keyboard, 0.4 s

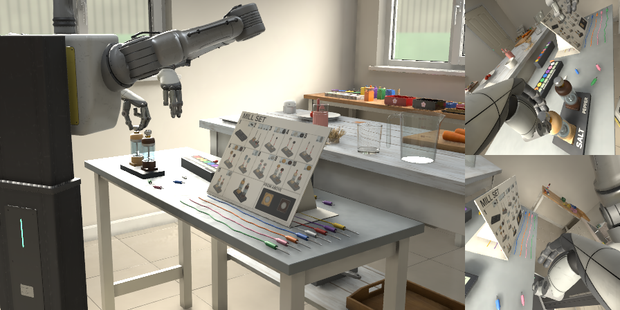R -196 267 1885, 0 100 0, 25 0 -97, 38, tips 14 23 134, 25 78 135, 7 78 135, -11 43 71. L -374 359 2139, -1 100 0, -99 -1 11, 19, tips 16 -32 134, 25 -66 135, 6 -69 135, -11 -44 64. Base. Camera 529, 0 22 98, 100 0 0

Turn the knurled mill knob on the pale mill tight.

R> d1 L> d1 r1 w1 e36 x15 thumb -1 3 1 index 1 -1 0 ring 0 -1 -2
